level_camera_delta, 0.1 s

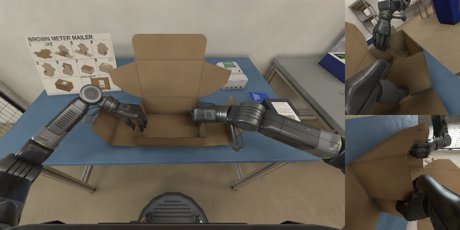R 115 455 367, -2 70 71, -100 0 -2, 0, tips 16 39 124, 21 52 124, 3 51 125, -12 50 122, -28 49 109. L -140 490 316, 26 96 -14, -97 26 -1, 0, tips 17 -40 124, 21 -54 125, 4 -53 126, -13 -47 121, -27 -50 110. Base. Head 0 50. Camera 1402, 0 78 63, 100 0 0

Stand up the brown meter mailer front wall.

R502504501499501500500t508521491i500494498m501493496r501495498l500500500 L501517504500500500500t498490496i500504499m501507496r501501500l500500500 B500500500
